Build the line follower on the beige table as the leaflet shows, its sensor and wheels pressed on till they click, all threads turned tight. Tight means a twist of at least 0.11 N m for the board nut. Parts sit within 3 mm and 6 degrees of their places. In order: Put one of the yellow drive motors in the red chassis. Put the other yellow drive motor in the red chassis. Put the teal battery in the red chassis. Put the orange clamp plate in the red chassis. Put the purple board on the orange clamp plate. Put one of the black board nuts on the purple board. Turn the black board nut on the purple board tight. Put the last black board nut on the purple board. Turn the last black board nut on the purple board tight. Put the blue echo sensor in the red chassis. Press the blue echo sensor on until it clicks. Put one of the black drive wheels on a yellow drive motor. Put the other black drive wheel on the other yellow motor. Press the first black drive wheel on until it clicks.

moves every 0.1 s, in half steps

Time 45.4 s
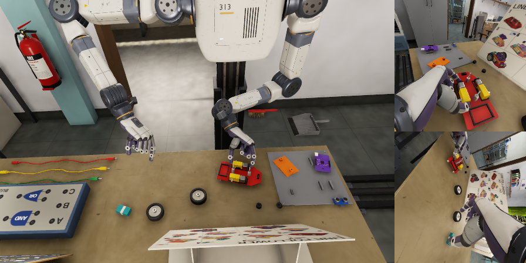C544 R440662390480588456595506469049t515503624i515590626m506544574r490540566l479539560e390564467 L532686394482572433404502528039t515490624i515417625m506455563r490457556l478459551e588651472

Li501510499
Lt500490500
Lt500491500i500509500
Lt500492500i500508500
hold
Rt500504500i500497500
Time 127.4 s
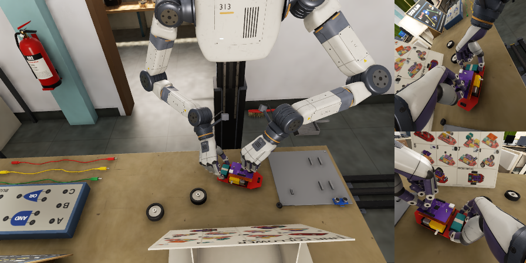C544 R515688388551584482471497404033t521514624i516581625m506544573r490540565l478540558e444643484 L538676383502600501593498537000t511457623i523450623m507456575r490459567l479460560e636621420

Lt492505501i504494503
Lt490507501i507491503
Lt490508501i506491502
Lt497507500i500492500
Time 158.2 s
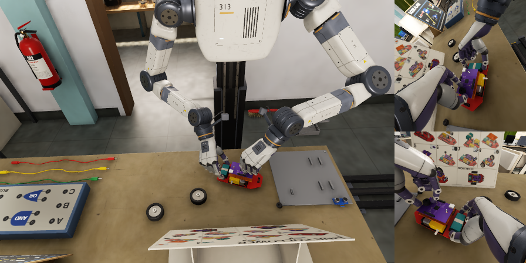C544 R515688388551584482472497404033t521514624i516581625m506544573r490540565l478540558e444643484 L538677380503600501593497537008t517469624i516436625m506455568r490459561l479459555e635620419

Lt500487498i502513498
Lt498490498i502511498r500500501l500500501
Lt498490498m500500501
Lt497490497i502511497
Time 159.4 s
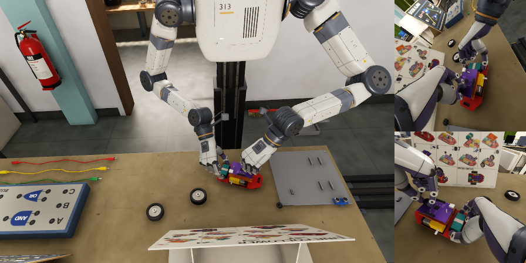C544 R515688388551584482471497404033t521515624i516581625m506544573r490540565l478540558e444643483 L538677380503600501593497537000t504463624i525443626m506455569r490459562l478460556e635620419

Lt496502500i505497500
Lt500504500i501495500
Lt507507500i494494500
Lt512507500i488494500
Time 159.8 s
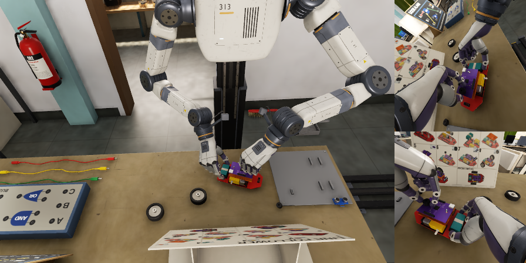C544 R515688388551584482471497404033t521514624i516581625m506544573r490540565l478540558e444643484 L538677380503600501593497537007t506467624i525437625m506455569r490459562l478460556e635620419

Lt512505500i488496500
Lt508499499i493501499m500500501
Lt504492498i498508498
Lt502488497i501512498
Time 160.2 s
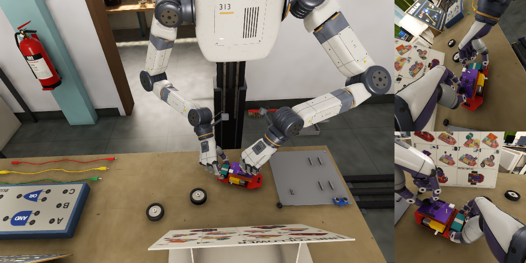C544 R515688388551584482472497404033t521514624i516581625m506544573r490540565l478540558e444643484 L538677380503600501593497537006t516467623i515437625m506455570r490459562l478460556e635620419

Lt499489498i502512498
Lt498490498
hold
Lt498489497i503511497
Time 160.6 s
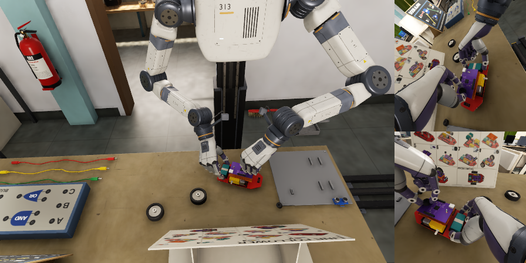C544 R515688388551584482472497404033t521514624i516581625m506544573r490540565l478540558e444643484 L538677380503600501593497537004t514466624i516439626m506455570r490459562l478460556e635620419

Lt497489497i504511497
Lt497488497
Lt497487497i503512496
Lt499486498i502512497
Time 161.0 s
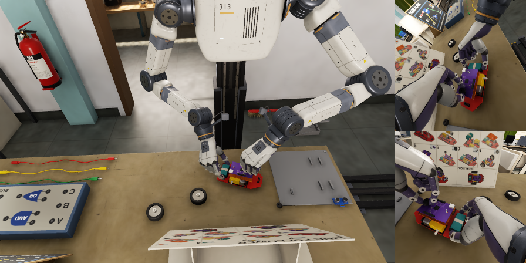C544 R515688388551584482471497404033t521514624i516581625m506544573r490540565l478540558e444643483 L538677380503600501593497537002t508465624i522441625m506455570r490459562l478460556e635620419

hold
Lt497497500i503502500
Lt496499500i504499500
Lt495501500i505497500
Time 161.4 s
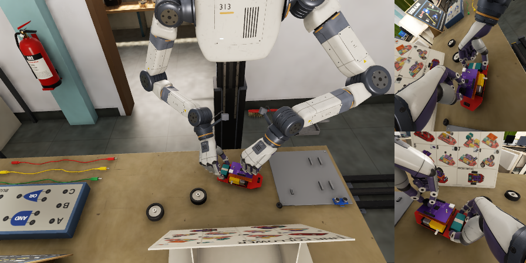C544 R515688388551584482471497404033t521514624i516581625m506544573r490540565l478540558e444643483 L538677380503600501593497537000t503463625i527442626m506455570r490459562l478460556e635620419

Lt498502499i502496499
Lt504506500i497494500
Lt511507500i490493500
Lt513506500i487495500
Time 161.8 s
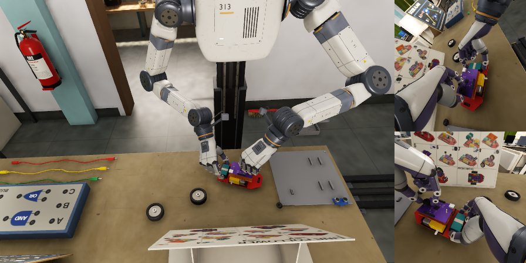C544 R515688388551584482472497404033t521514624i516581625m506544573r490540565l478540558e444643484 L538677380503600501593497537009t509469625i522435626m506455570r490459562l478460556e635620419

Lt511502499i491499500
Lt505495498i496505499
Lt502490498i501511498
Lt501488498i502513498
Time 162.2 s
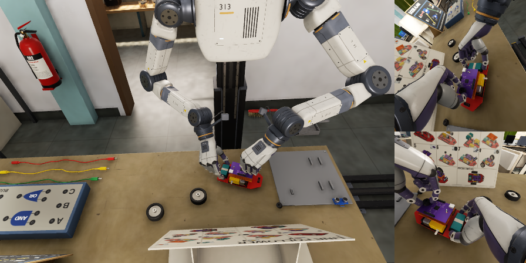C544 R515688388551584482472497404033t521514624i516581625m506544573r490540565l478540558e444643484 L538677380503600501593497537005t516466623i516438625m506455570r490459562l478460556e635620419

Lt498490498i502511498
hold
Lt497490497i502511496
Lt497489497i503511496
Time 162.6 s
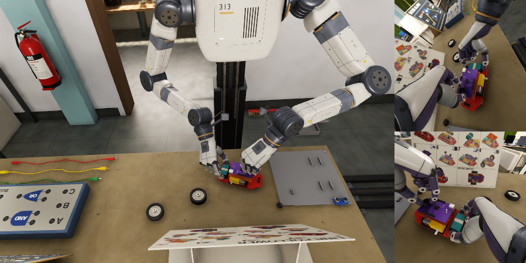C544 R515688388551584482472497404033t521514624i516581625m506544573r490540565l478540558e444643484 L538677380503600501593497537004t514466624i517439626m506455570r490459562l478460556e635620419

Lt497488497i504511496
Lt497487498i504512497
Lt498486498i503512497
hold
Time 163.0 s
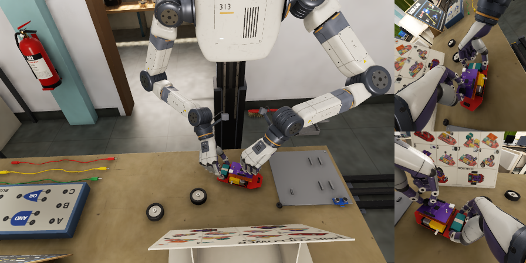C544 R515688388551584482471497404033t521514624i516581625m506544573r490540565l478540558e444643483 L538677380503600501593497537000t507464625i523442625m506455570r490459562l478460556e635620419

Li500511497
Lt497499499i503500500
Lt495501500i505498500
Lt496502500i504496500
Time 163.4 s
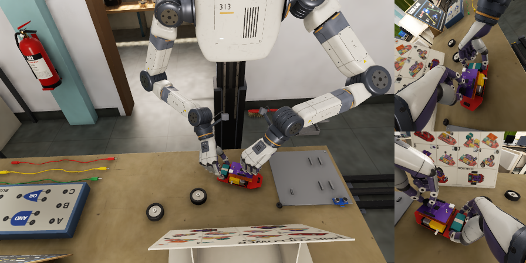C544 R515688388551584482471497404033t521514624i516581625m506544573r490540565l478540558e444643483 L538677380503600501593497537000t502464624i528442625m506455570r490459562l478460556e635620419

L498502497t501504500i499494500
Lt508507500i492493500
Lt513507500i487494500
Lt512504500i489497500
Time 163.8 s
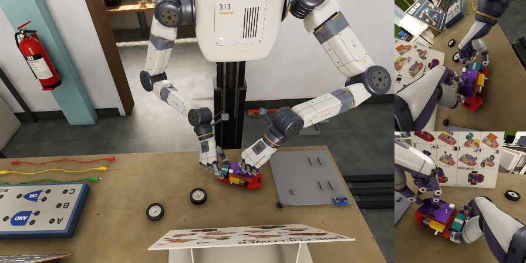C544 R515688388551584482472497404033t521514624i516581625m506544573r490540565l478540558e444643484 L538677380503600501593497537010t511470624i519434625m506455570r490459562l478460556e634620419

Lt507498499i494503499
Lt503491498i499509499
Lt501487497i501513498
Lt499489498i502511498
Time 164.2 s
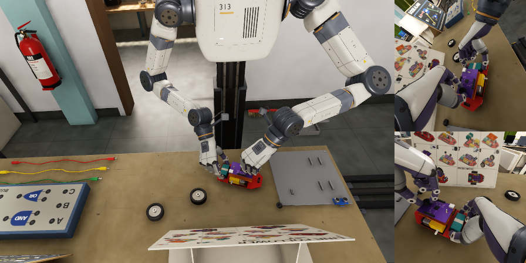C544 R515688388551584482472497404033t521514624i516581625m506544573r490540565l478540558e444643484 L538677380503600501593497537005t516466624i515438626m506455570r490459562l478460556e634620419

Lt498490498
Lt498490497
Lt497489497i503511497
Lt497488497i504511496
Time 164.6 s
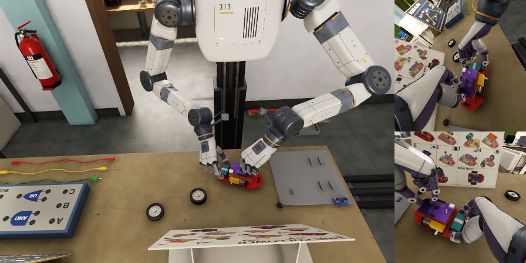C544 R515688388551584482472497404033t521514624i516581625m506544573r490540565l478540558e444643483 L538677380503600501593497537004t514466624i516439626m506455570r490459562l478460556e635620419

Lt497488497i505512496
Lt498487497
Lt499486498i502512497
hold
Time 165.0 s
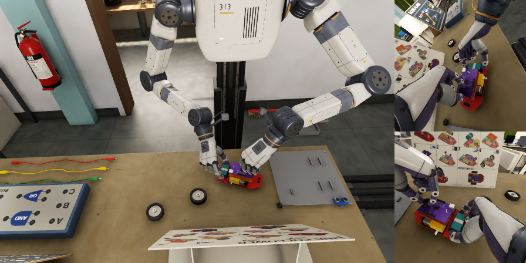C544 R515688388551584482471497404033t521514624i516581625m506544573r490540565l478540558e444643483 L538677380503600501593497537000t506464624i524442625m506455570r490459562l478460556e635620419

Lt497497500i503501500
Lt495500499i504498500
Lt495501499i505497500
Lt498503499i501496500
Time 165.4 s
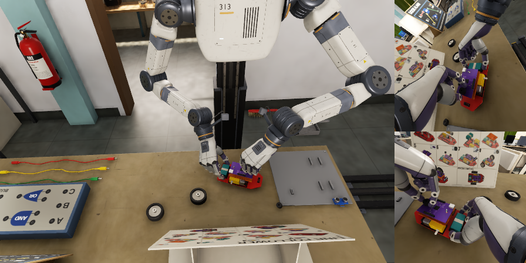C544 R515688388551584482472497404033t521514624i516581625m506544573r490540565l478540558e444643484 L538677380503600501593497537000t501464624i528441625m506455570r490459562l478460556e635620419

Lt505506500i495494500
Lt512507500i489493500
Lt514506500i488495500
Lt510501500i492500500
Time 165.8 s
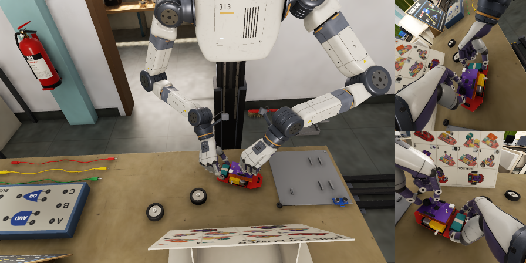C544 R515688388551584482472497404033t521514624i516581625m506544573r490540565l478540558e444643484 L538677380503600501593497537011t514471624i517434625m506455570r490459562l478460556e634620419

Lt505494499i497507499
Lt502488498i501512498
Lt501487497i502512497
Lt498490498
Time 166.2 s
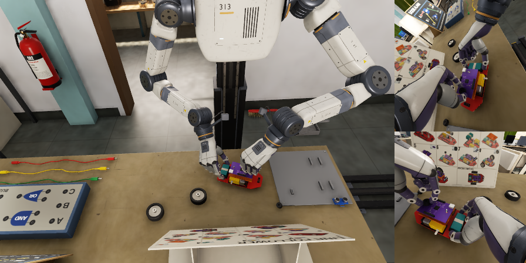C544 R515688388551584482472497404033t521514624i516581625m506544573r490540565l478540558e444643484 L538677380503600501593497537004t516466624i516438625m506455570r490459562l478460556e634620419

Lt497490497i502510497
Lt497490497i503511497
Lt497489497
Lt497488497i504511497
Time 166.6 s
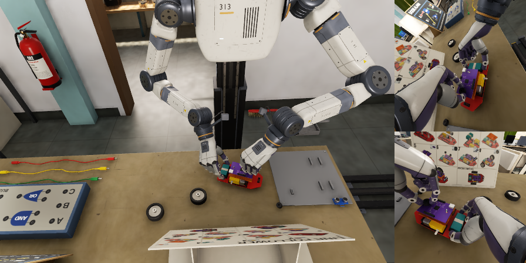C544 R515688388551584482472497404033t521514624i516581625m506544573r490540565l478540558e444643483 L538677380503600501593497537004t512466624i518439625m506455570r490459562l478460556e635620419

Lt497487498i503512497
Lt498486498i503512497
hold
Li500511496
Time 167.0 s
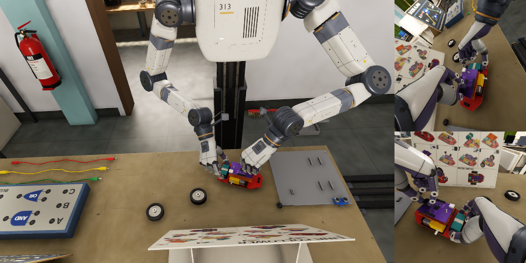C544 R515688388551584482471497404033t521515624i516581625m506544573r490540565l478540558e444643483 L538677380503600501593497537000t506463625i524443625m506455570r490459562l478460556e635620419

Lt496499499i504499500
Lt494501499i505497500
Lt496502499i503496500
Lt502505500i498494500
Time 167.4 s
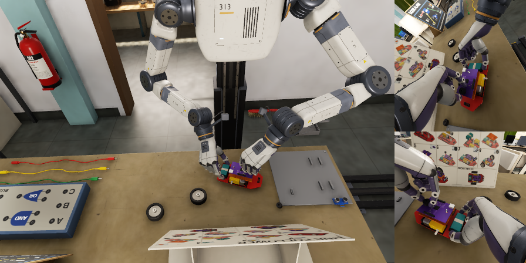C544 R515688388551584482472497404033t521514624i516581625m506544573r490540565l478540558e444643484 L538677380503600501593497537001t501464624i528440625m506455570r490459562l478460556e635620419

Lt509507500i491493500
Lt514506500i488494500
Lt512503500i490498500
Lt507497499i495504499
